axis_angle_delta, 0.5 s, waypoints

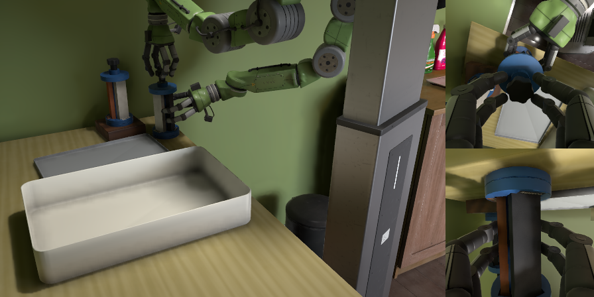R 535 162 80, 53 79 -31, -83 55 0, 46, tips 19 -32 146, 18 30 146, -18 32 146, -18 -31 146. L 540 168 212, -1 0 -100, -100 0 1, 34, tips 18 25 147, 18 -25 146, -18 -26 147, -18 25 146. Base. Camera -529 1033 580, 62 -66 -42, -73 -68 0

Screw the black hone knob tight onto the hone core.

right position: 0.0 0.0 0.1; rotation: -0.94 0.32 0.08 0.2; gripper: 3.1; thumb: 0.0 2.0 -0.6; index: 0.1 -3.2 -1.3; middle: 0.1 -2.9 -0.8; ring: 0.1 3.0 -1.0
left position: 0.0 0.0 0.0; rotation: 0.01 0.00 1.00 50.4; gripper: 2.3; thumb: 0.0 -0.7 0.0; index: 0.0 0.5 0.0; middle: 0.0 0.7 0.0; ring: 0.0 -0.5 0.0
base: 0.0 0.0 0.0
